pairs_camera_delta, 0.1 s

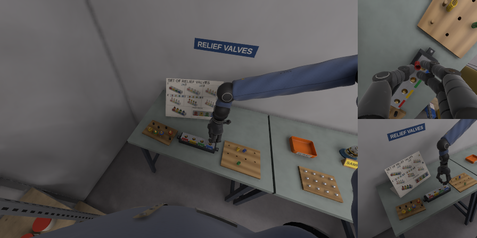R 213 121 852, 1 64 77, 18 76 -63, 6, tips 0 -17 177, 15 16 179, -15 9 177. Base. Camera 825, 0 -64 -77

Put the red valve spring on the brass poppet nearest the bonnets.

position x=-61 y=-12 z=+8 rotation rx=+0.0 ry=+4.8 rz=+5.9 grip=-6 thumb thumb_x=+0 thumb_y=+2 thumb_z=-1 index index_x=+0 index_y=-3 index_z=-1 middle middle_x=+0 middle_y=+0 middle_z=+0 | base forward=+0 left=+0 turn_left=+0.0
